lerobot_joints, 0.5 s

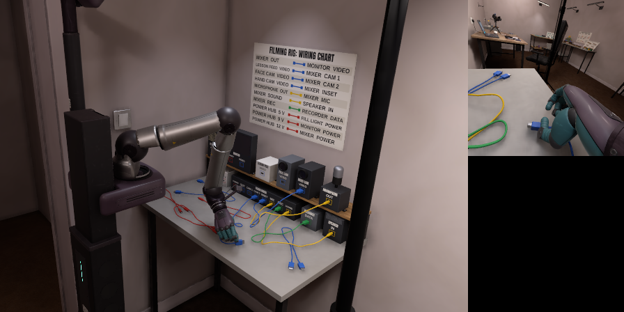R joints 38 73 22 112 76 -77 31, 349 -270 28, 21 -45 -87, -66 -72 21, 7, tips 17 31 107, 18 63 108, 6 43 74, -10 41 66, -22 39 59. Torso joints 786. Base. Camera -594 -1186 858, 66 67 -34, 72 -69 5
{"j1.pos": 38.3, "j2.pos": 73.1, "j3.pos": 22.1, "j4.pos": 112.1, "j5.pos": 76.0, "j6.pos": -76.8, "j7.pos": 31.1, "grip.pos": 7, "thumb_x.pos": 17.2, "thumb_y.pos": 31.1, "thumb_z.pos": 106.7, "index_x.pos": 17.7, "index_y.pos": 62.6, "index_z.pos": 108.2, "middle_x.pos": 6.2, "middle_y.pos": 43.0, "middle_z.pos": 74.1, "ring_x.pos": -9.6, "ring_y.pos": 40.6, "ring_z.pos": 65.8, "little_x.pos": -21.5, "little_y.pos": 39.1, "little_z.pos": 59.2, "t1.pos": 786.5, "forward.pos": 0.0, "left.pos": 0.0, "turn_left.pos": 0.0}

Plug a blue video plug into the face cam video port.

{"j1.pos": 36.5, "j2.pos": 76.4, "j3.pos": 23.2, "j4.pos": 103.7, "j5.pos": 88.6, "j6.pos": -85.1, "j7.pos": 25.6, "grip.pos": 7, "thumb_x.pos": 17.2, "thumb_y.pos": 31.4, "thumb_z.pos": 106.6, "index_x.pos": 17.4, "index_y.pos": 62.1, "index_z.pos": 108.0, "middle_x.pos": 5.9, "middle_y.pos": 44.0, "middle_z.pos": 74.0, "ring_x.pos": -9.6, "ring_y.pos": 40.7, "ring_z.pos": 65.9, "little_x.pos": -20.5, "little_y.pos": 39.1, "little_z.pos": 58.6, "t1.pos": 785.7, "forward.pos": 0.0, "left.pos": 0.0, "turn_left.pos": 0.0}
